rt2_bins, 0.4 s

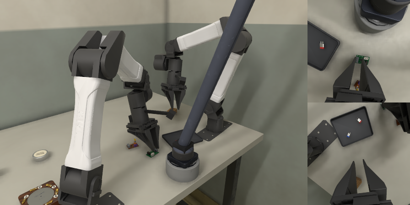R 196 -210 92, -8 22 -97, 51 85 15, 23. L 127 -14 25, -25 1 -97, -1 100 1, 18. Camera -319 442 443, 65 -66 -37, -72 -69 -2

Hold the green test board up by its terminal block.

0 128 128 128 128 128 128 176 128 127 122 128 128 128 195
